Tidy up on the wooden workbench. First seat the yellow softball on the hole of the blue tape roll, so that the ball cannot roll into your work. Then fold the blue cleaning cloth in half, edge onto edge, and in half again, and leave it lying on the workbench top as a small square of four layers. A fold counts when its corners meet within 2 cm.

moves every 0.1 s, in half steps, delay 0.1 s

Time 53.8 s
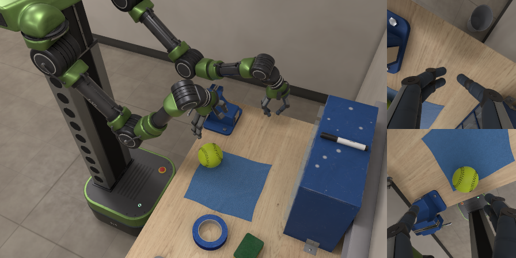C548 R510729461510599513424517437124t500429645i512569646m488569646e436739464 L573754497499600498600501491020t500519645i512482646m488482646e489726546

R506574467478516517500 L414478442503542498500
R502558474483512514500 L428484455502534499500
R500536486488506508500 L453488474
L475494488500510500500
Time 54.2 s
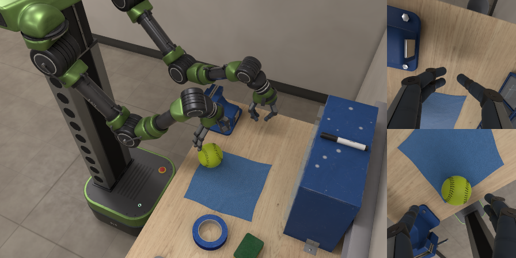C548 R511742455500600501418501443124t500429645i512569646m488569646e434741467 L559750488500600500595500468020t500519645i512482646m488482646e482731543

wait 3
R498498501
hold
hold
R497496502 L497496502
hold
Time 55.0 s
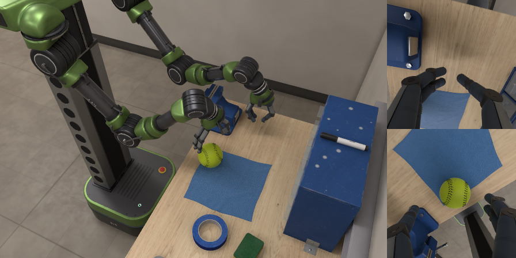C548 R511742455500600500417500444124t500429645i512569646m488569646e434741467 L558750487500600500594500466020t500519645i512482646m488482646e481731543

hold
hold
hold
R490526500
R482554498
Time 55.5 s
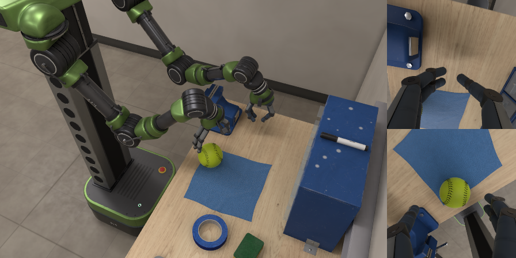C548 R511742455500600500417500443124t500429645i512569646m488569646e433741468 L558750487500600500594500466020t500519645i512482646m488482646e481731543

R479590497
R483608500t500504500i500495500m500495500
R488608501t500512500i500488500m500488500
R494590502t500512500i500488500m500488500
